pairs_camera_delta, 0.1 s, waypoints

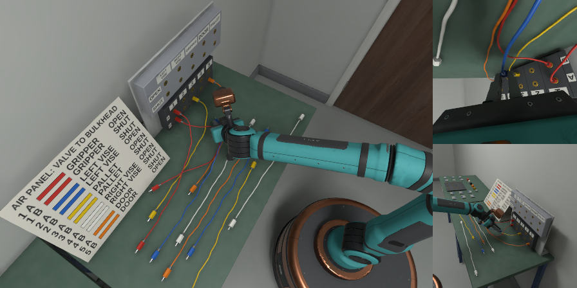R 8 -79 986, -31 -33 89, -92 33 -20, 14. Camera 897, 2 -49 -87

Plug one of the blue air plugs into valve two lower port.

position x=-23 y=-14 z=+13 rotation rx=+0.9 ry=-9.3 rz=-14.3 grip=-14
